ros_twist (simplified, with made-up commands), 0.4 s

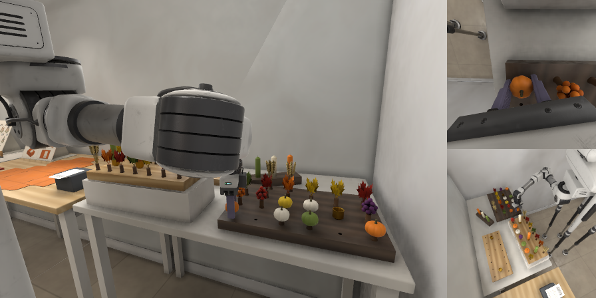R 590 -160 52, 1 1 -100, 85 52 1, 40. Base. Camera 117 -538 382, 74 63 -23, 64 -77 -5

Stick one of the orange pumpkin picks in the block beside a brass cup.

twist: {linear: {x: 0.000, y: 0.000, z: 0.024}, angular: {x: 0.00, y: 0.00, z: 0.00}}
gripper: {position: 0.033}
cmd_vel: {linear: {x: 0.000, y: 0.000}, angular: {z: 0.000}}
